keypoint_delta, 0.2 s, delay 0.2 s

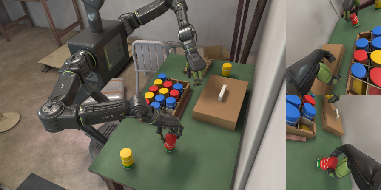R 33 738 594, 10 97 -22, 91 1 42, 40, tips 16 18 124, 24 72 125, 6 74 125, -10 43 56, -22 42 51. L 175 700 908, 1 100 0, -33 0 94, 56, tips 15 -11 125, 24 -82 126, 6 -82 125, -10 -41 66, -21 -39 60. Base. Camera 821, -7 65 76, 99 10 0

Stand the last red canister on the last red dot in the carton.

R484508534541473448514473435t499513498i499495499m500493498r500499500l500500500 L500500500499500504502500496t500501500m500500500l500500500 B500500500
